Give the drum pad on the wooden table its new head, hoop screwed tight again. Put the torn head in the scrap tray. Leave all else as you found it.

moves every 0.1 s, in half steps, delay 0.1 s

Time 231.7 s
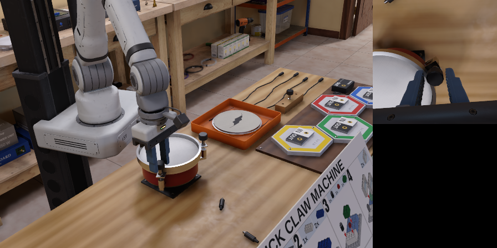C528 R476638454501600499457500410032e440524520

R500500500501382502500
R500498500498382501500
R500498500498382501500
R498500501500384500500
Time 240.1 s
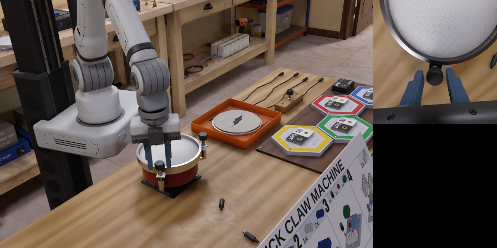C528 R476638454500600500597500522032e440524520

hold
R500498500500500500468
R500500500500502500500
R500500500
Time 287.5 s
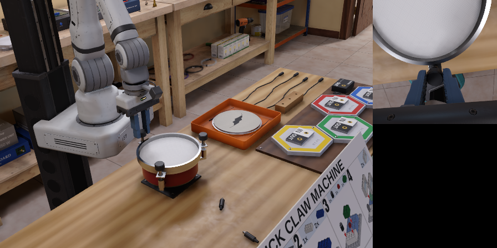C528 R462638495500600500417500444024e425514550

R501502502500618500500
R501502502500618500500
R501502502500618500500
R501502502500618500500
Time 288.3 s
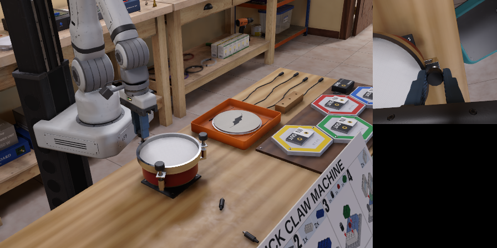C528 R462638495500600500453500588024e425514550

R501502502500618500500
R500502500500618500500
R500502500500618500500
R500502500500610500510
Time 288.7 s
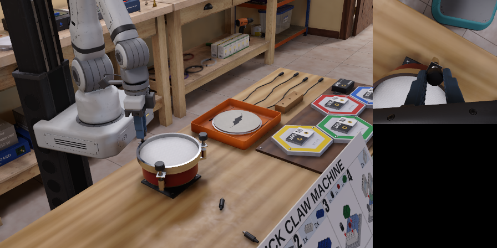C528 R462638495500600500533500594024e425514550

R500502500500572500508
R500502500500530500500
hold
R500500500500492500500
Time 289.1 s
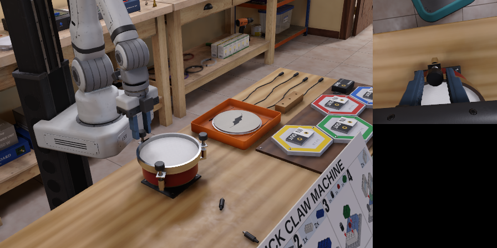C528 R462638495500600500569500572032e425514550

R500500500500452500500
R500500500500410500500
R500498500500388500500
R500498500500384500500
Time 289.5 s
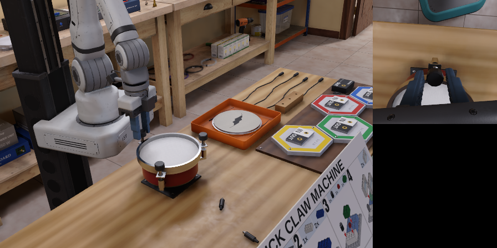C528 R462638495500600500534500594032e425514550

R500500500500382500500
R500500500500382500500
R500500500500382500500
R500500500500382500500
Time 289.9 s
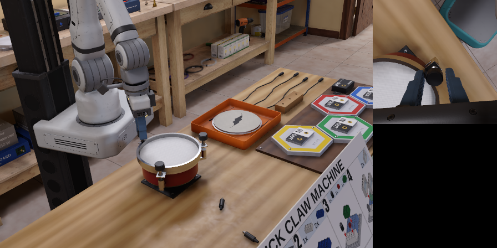C528 R462638495500600500453500588032e425514550

R500500500500382500500
R500500500500382500500
R500500500500382500500
R500500500500382500500
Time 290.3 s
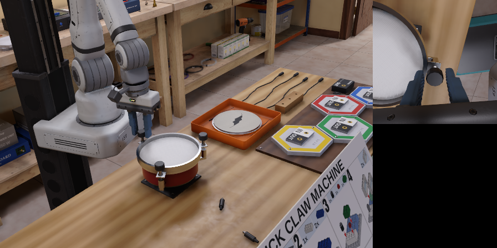C528 R462638495500600499403500525032e425514550

R500500500500382500500
R500500500500382500500
R500500500501382502500
R500500500501382502500
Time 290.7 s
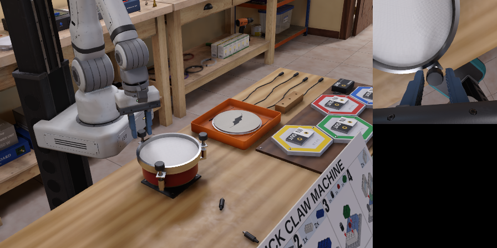C528 R462638495501600500417500444032e425514550

R500500500500382500500
R500498500500382500500
R500498500500382500500
R500500500500382500500
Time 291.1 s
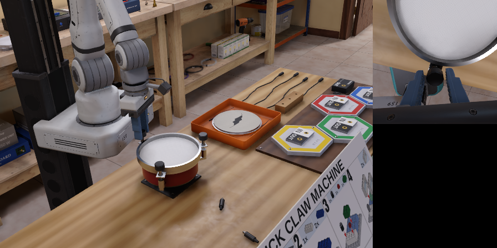C528 R462638495500600500486500401032e425514550

R500500500500384500500
R500500500500382500500
R500500500500382500500
R500500500500382500500
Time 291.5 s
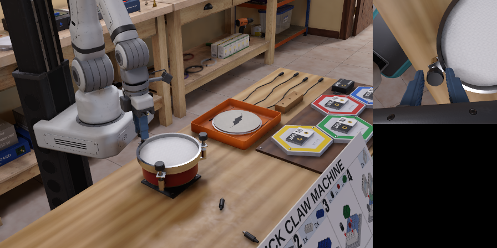C528 R462638495500600500564500423032e425514550

R500500500500382500500
R500500500500382500500
R500500500500382500500
R500500500500390500500
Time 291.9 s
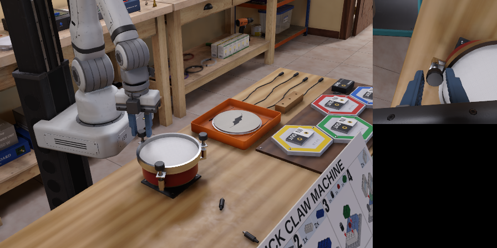C528 R462638495500600500600500495032e425514550

R500500500500428500500
hold
hold
R500498500499500498468
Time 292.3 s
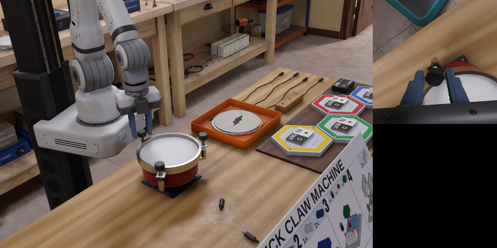C528 R462638495500600500593500537032e425514550

hold
hold
hold
hold
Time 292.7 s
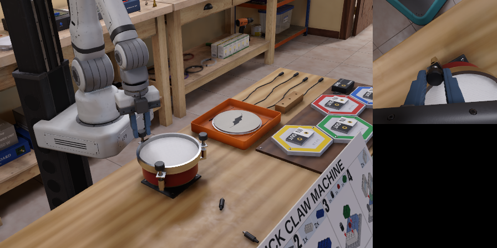C528 R462638495501600500593499537024e425514550

hold
R500500500500548500500
R500500500500594500500
R500500500500616500500
R500500500500616500500
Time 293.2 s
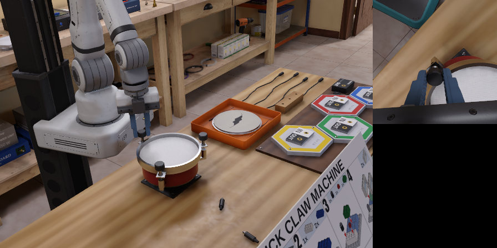C528 R462638495501600500600499496024e425514550

R500500500500618500500
R500500500500618500500
R500500500502618499500
R500500500502618499500
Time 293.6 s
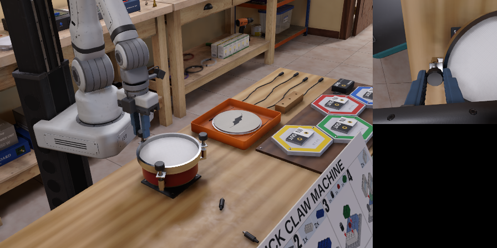C528 R462638495500600499565499424024e425514550

R500500500500618500500
R500500500500618500500
R500500500500618500500
R500500500500618500500
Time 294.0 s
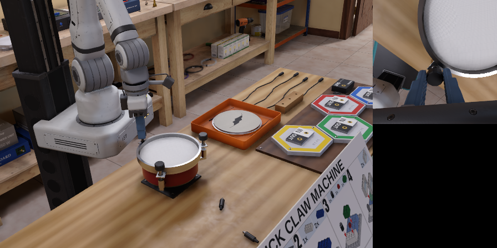C528 R462638495500600499487500401024e425514550

R500500500500618500500
R500500500500618500500
R500500500500618500500
R500500500499618498500
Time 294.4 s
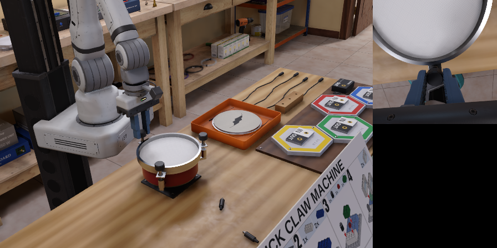C528 R462638495500600500418500443024e425514550

R500500500499618498500
R500500500500618500500
R500500500500618500500
R500500500499618498500
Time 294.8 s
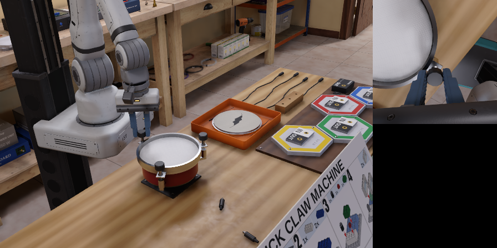C528 R462638495500600500403500523024e425514550

R500500500499618498500
R500500500500618500500
R500500500500618500500
R500500500500618500500
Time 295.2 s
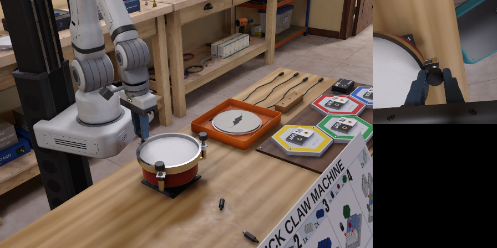C528 R462638495500600500452500588024e425514550

R500498500499618498500
R500498500500618500500
R500498500500618500500
R500498500500612500510
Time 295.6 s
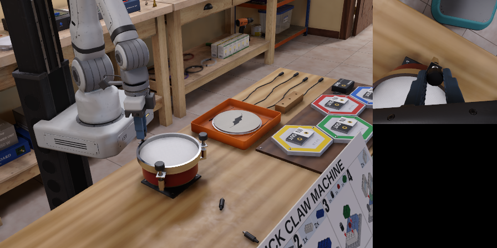C528 R462638495500600500533500594024e425514550

R500498500500572500508
R500498500500530500500
hold
R500500500500492500500
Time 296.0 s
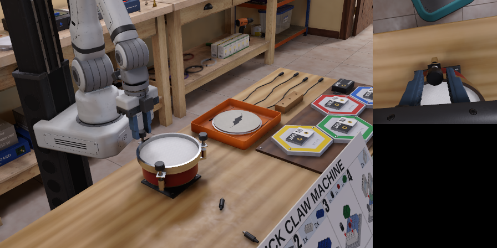C528 R462638495500600500570500572032e425514550

R500500500500452500500
R500500500500412500500
R500500500500390500500
R500500500500384500500
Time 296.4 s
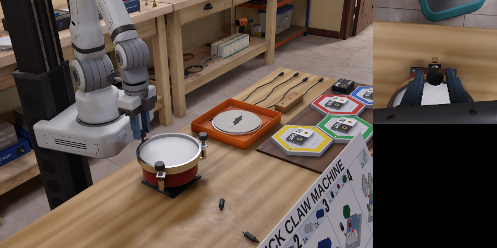C528 R462638495500600500535500594032e425514550

R500500500500384500500
R500500500500384500500
R500500500500384500500
R500500500500384500500
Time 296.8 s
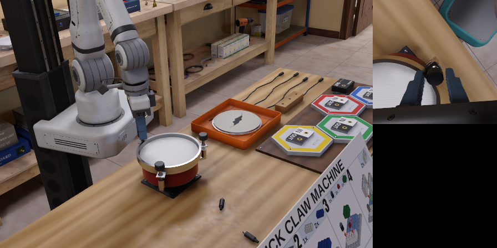C528 R462638495500600500455500589032e425514550

R501500502500384500500
R500500500500384500500
R500500500500384500500
R500500500500384500500
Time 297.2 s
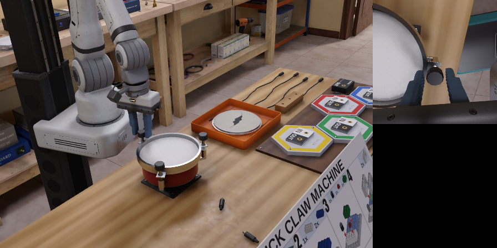C528 R462638495500600500404500528032e425514550

R500500500500384500500
R500498500500384500500
R500500500500384500500
R500500500500384500500
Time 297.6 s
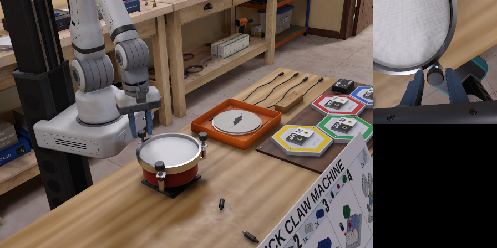C528 R462638495500600500414500449032e425514550

R498500501500384500500
R500498500500384500500
R500500500500384500500
R500500500498384501500
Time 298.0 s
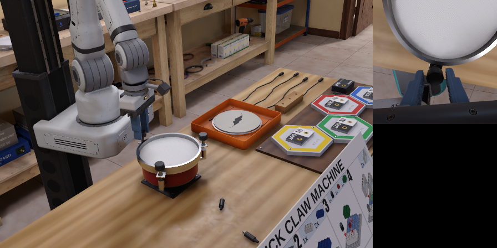C528 R462638495501600500479500402032e425514550

R500500500498384501500
R500498500500384500500
R500500500500384500500
R500500500500384500500
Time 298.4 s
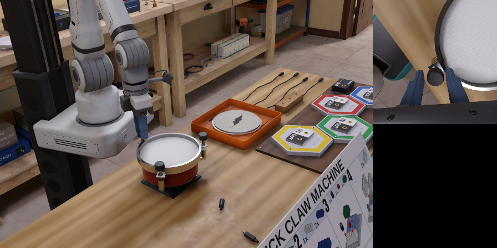C528 R462638495500600500558500418032e425514550

R500500500500384500500
R500500500500384500500
R500500500500384500500
R500500500500392500500
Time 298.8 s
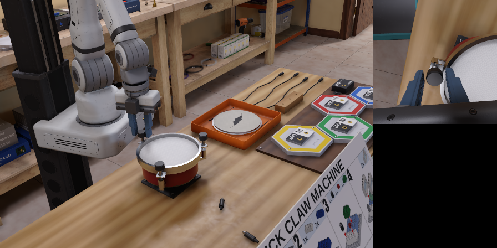C528 R462638495500600500599500487032e425514550

R500500500500430500500
R500500500500472500500
hold
R500498500500500500468
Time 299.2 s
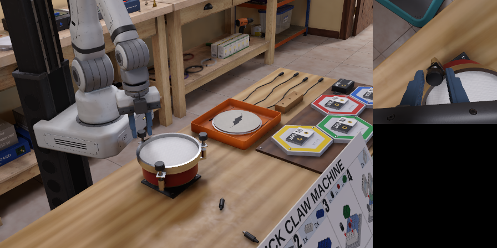C528 R462638495500600500596500528032e425514550

hold
hold
hold
R500500500
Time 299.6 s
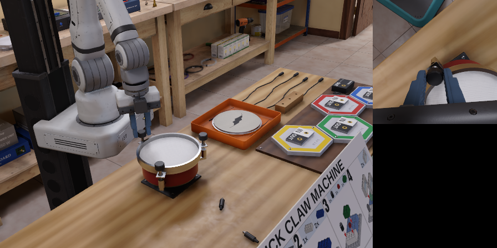C528 R462638495500600500596500528024e425514550

hold
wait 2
R500500500500546500500
R500500500500592500500
R500500500500614500500
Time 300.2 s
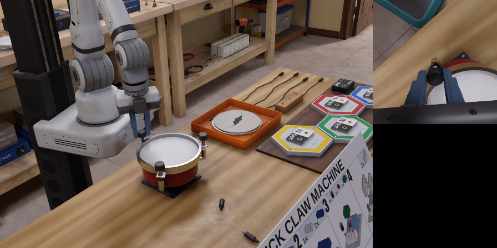C528 R462638495500600500600500508024e425514550

R500500500500614500500
R500502500500616500500
R500502500500616500500
R500502500500616500500
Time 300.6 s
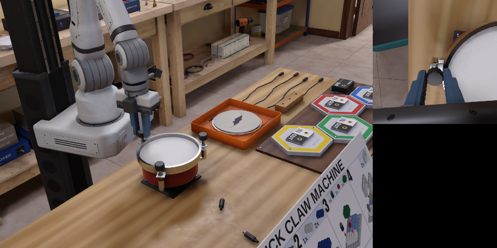C528 R462638495500600500574500433024e425514550

R500502500500616500500
R500502500500616500500
R500502500500616500500
R500502500500616500500
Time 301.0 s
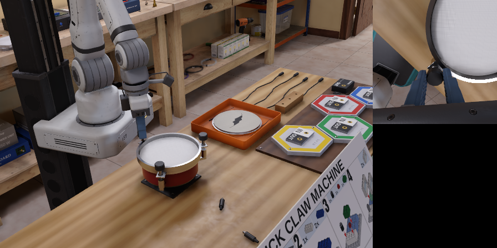C528 R462638495500600500501500400024e425514550

R500502500500616500500
R500502500500616500500
R500502500500616500500
R500502500500616500500
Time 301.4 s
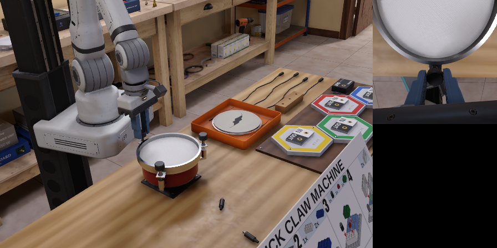C528 R462638495500600500428500431024e425514550

R501502502500616500500
R501502502500616500500
R501502502500616500500
R501502502500616500500
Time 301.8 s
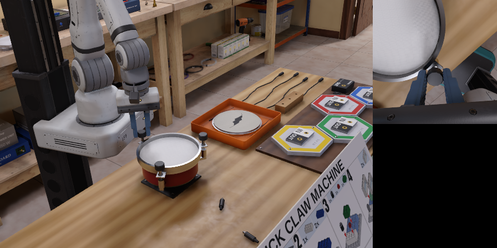C528 R462638495500600500400500506024e425514550

R501502502500618500500
R501502502500618500500
R501502502499616498500
R501502502499616498500
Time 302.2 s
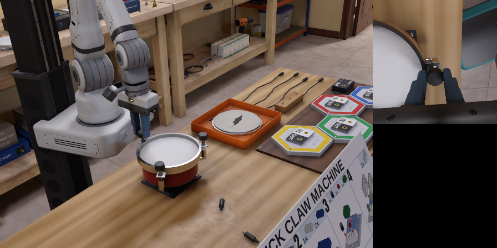C528 R462638495500600500437500578024e425514550

R501502502500618500500
R500502500500618500500
R498502501500618500500
R498502501500618500500
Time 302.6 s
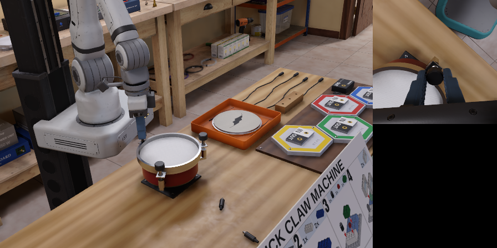C528 R462639495500600499513501599025e425514550

R500500500500612500500
R500500500500572500500
R500500500500530500500
hold
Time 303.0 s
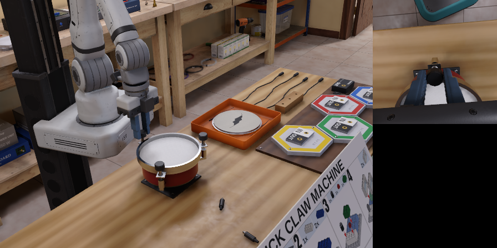C528 R462639495500600500568500573024e425514550

hold
R500500500500502500514
hold
hold
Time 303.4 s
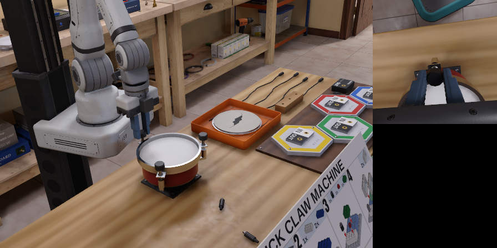C528 R462639495500600500569500573028e425514550

hold
hold
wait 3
R500474500
R500448500500498500500
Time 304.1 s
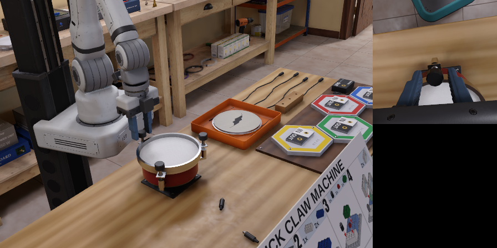C528 R462638495500600500569500572038e424514551

R495426505500488500500
R490420509500476500540
R480420518500470500540
R469426525500472500540
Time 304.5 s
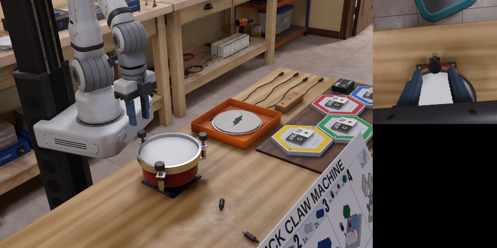C528 R460623496500600499561500580038e416514563

R468438527500476500540
R473454522500480500540
R485474512502488501533
hold
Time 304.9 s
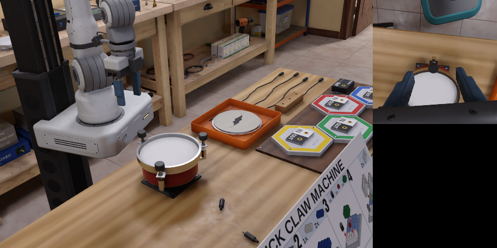C528 R454612501501600499547501588071e409515574

R500500500
hold
hold
hold
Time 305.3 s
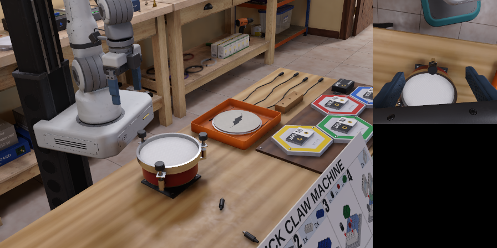C528 R454611501500600500546500589090e410515574

hold
hold
hold
hold
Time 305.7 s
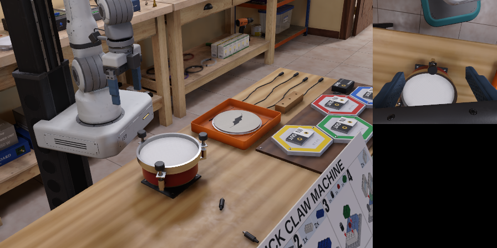C528 R454611501500600500546500589090e410515574

hold
hold
hold
hold
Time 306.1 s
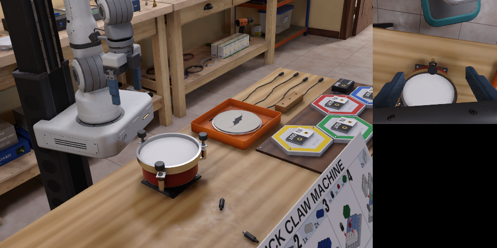C528 R454611501500600500546500589090e410515574

done
